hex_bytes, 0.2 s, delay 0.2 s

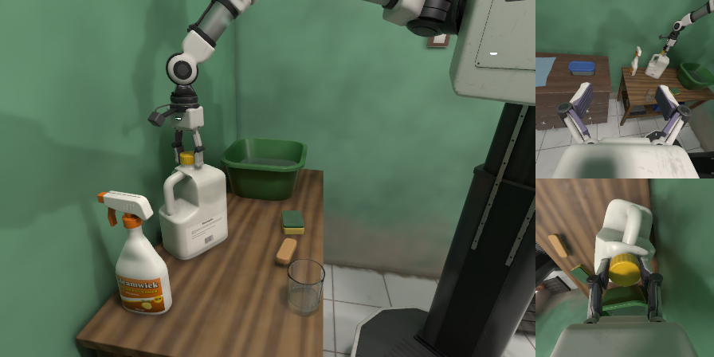R -196 260 713, -1 100 0, -91 -1 42, 46. L 305 -7 96, -89 27 37, 34 -14 93, 96. Camera 517, 1 40 92, 100 -2 0

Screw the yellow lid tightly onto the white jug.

7FF8008007EA8028569DF800800801800800800000
